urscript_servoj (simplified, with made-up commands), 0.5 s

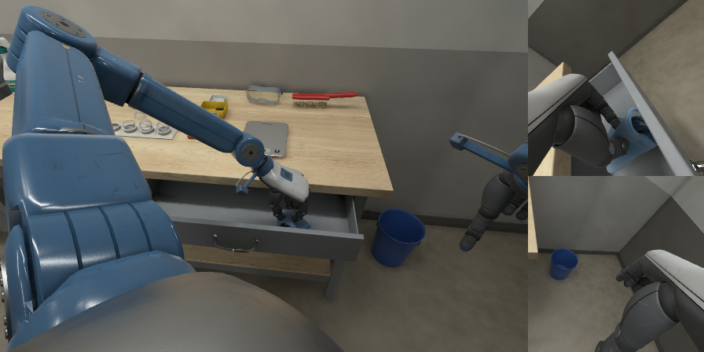R joints 80 18 -78 107 46 -98 82, 700 83 1037, 0 0 -100, 100 0 0, 136, tips 21 -16 175, 30 148 177, 6 149 178, -18 150 173, -40 147 146. L joints -24 100 -14 116 104 -16 -36, 525 481 810, 3 3 -100, -71 70 0, 7, tips 22 -46 176, 22 -87 178, 9 -62 100, -14 -58 89, -30 -56 80. Torso joints 379. Camera 109 70 1499, 46 59 -67, 79 -62 0
right: servoj([1.3951, 0.3098, -1.3584, 1.8757, 0.8016, -1.7089, 1.4233])
right: rq_move(0)
right: set_thumb([0.021, -0.016, 0.175])
right: set_index([0.030, 0.148, 0.177])
right: set_middle([0.006, 0.149, 0.178])
right: set_ring([-0.018, 0.150, 0.173])
right: set_little([-0.040, 0.147, 0.146])
left: servoj([-0.4177, 1.7477, -0.2404, 2.0325, 1.8205, -0.2857, -0.6226])
left: rq_move(242)
left: set_thumb([0.022, -0.046, 0.176])
left: set_index([0.022, -0.087, 0.178])
left: set_middle([0.009, -0.062, 0.100])
left: set_ring([-0.014, -0.058, 0.089])
left: set_little([-0.030, -0.056, 0.080])
set_torso([0.379])

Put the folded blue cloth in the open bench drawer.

left: servoj([-0.4087, 1.7489, -0.2477, 2.0326, 1.8261, -0.2858, -0.6275])
left: rq_move(244)
left: set_thumb([0.021, -0.046, 0.176])
left: set_index([0.022, -0.086, 0.177])
left: set_middle([0.009, -0.062, 0.103])
left: set_ring([-0.014, -0.058, 0.091])
left: set_little([-0.029, -0.056, 0.083])
